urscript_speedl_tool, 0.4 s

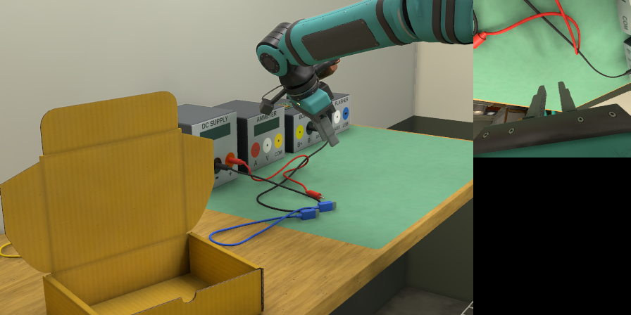R 184 399 1499, 44 87 24, -35 -8 93, 25. Base. Camera 1340, -1 28 96, 100 2 0

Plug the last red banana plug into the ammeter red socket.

speedl(in_tool([0.050, -0.102, -0.006, 0.61, 0.07, 1.05]), a=5)
rq_move(197)
set_base([0.000, 0.000, 0.000])
